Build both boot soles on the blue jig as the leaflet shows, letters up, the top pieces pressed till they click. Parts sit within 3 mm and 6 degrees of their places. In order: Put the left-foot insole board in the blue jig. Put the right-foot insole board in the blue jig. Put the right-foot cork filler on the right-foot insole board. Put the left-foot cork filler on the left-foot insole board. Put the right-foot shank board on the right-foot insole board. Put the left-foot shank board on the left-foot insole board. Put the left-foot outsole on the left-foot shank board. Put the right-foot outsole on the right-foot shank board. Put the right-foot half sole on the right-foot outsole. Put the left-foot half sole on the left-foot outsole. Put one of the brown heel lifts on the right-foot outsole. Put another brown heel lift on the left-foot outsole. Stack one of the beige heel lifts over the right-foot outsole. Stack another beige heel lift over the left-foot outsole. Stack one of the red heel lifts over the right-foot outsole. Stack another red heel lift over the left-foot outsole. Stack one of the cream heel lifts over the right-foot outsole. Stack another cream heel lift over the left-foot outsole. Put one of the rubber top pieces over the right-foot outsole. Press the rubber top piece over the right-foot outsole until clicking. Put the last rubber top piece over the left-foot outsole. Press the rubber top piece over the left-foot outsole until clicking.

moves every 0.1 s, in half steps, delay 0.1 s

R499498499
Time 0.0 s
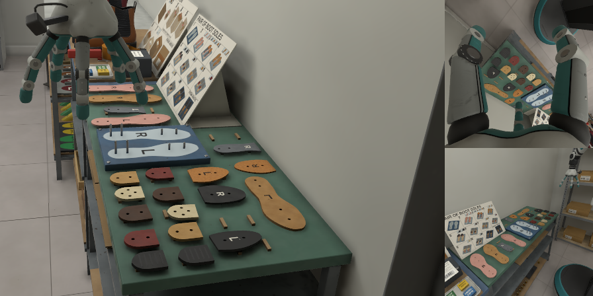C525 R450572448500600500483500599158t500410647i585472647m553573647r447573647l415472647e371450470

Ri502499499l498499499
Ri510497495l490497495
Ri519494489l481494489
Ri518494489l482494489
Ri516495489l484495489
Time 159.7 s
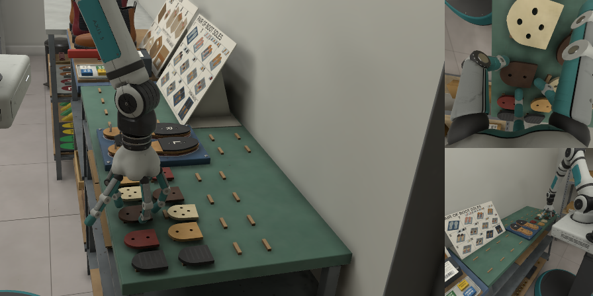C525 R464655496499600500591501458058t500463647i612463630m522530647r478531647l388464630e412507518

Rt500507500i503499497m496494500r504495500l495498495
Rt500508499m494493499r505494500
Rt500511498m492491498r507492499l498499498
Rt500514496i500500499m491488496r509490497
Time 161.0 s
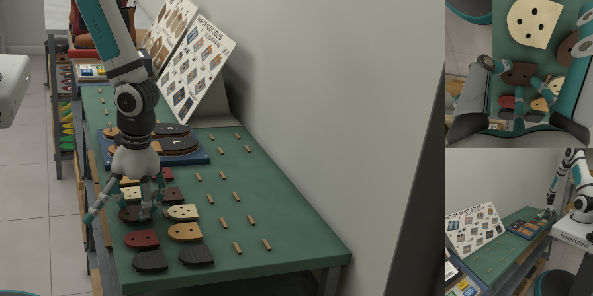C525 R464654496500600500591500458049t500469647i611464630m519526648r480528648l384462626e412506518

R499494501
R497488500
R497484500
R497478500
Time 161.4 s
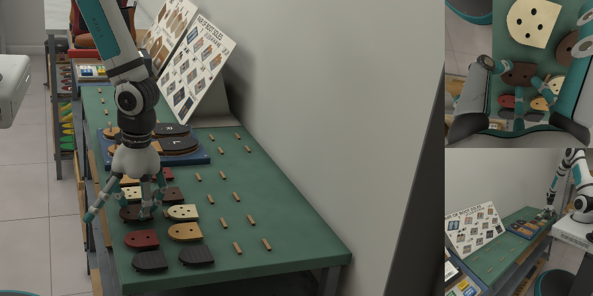C525 R464653496500600500591500458049t500470646i611464630m520526649r480528648l384462626e411506518

R496472504
R494460514
R492448526
R485446550
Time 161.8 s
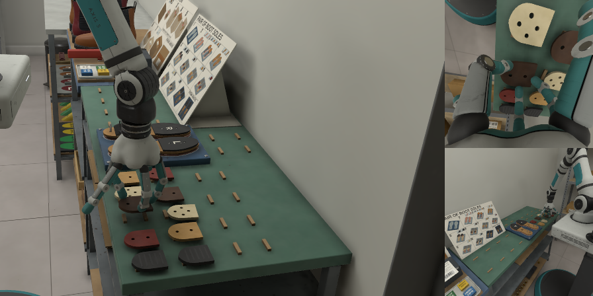C525 R463647497500600500591500458049t500470646i611464630m520526649r480528648l384462626e407503520

R478454571500502500500
R473466588
R470478596
R470490599503502500500
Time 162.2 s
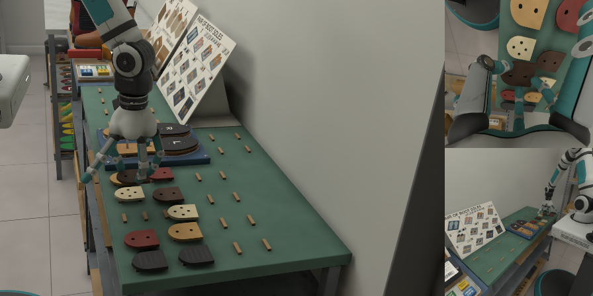C525 R460638508500600499591500458049t500470646i611464630m520526649r480528648l384462626e398496529

R470496602
R470498602501502501500
R470498602
R469500601503502500500
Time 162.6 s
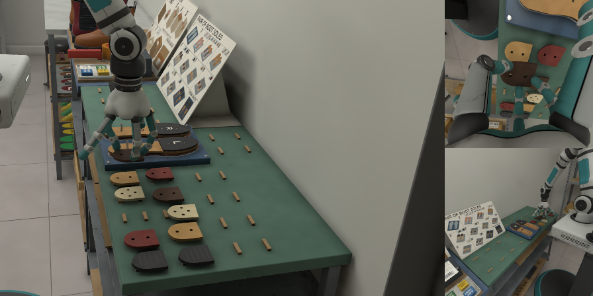C525 R454636533500600499590500456049t500470646i611464630m520526649r480528648l384462626e391493537

R469500601503502500500
R469500601
R471498601501502499500
R471498601
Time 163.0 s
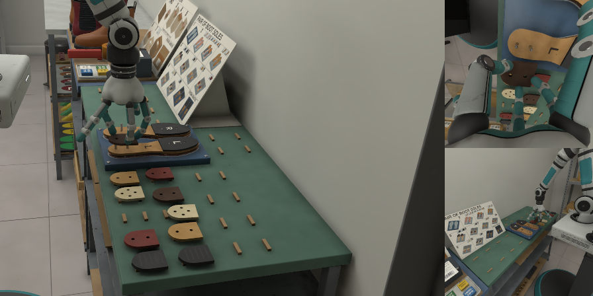C525 R447636555500600499589500455049t500470646i611464630m520526649r480528648l384462626e388492544

R471500601501502501500
R473500596
R475500588503502500500
R480502572
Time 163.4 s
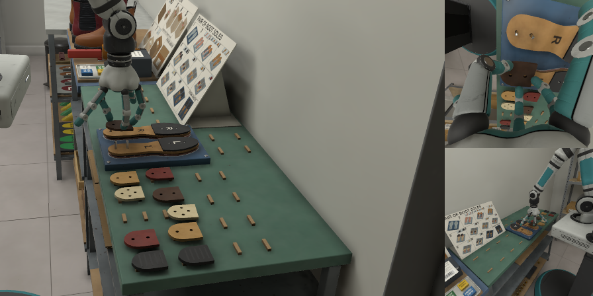C525 R441636576500600499589500454049t500470646i611464630m520526649r480528648l384462626e386492550

R482506555
R489510537
R495512520
R497508506
